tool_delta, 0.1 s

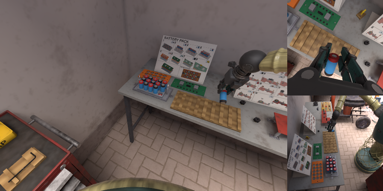R 436 475 556, 6 92 38, 97 3 -24, 31. Base. Camera 668, 0 69 73, 100 0 0

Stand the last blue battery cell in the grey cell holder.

R508443503506524488489
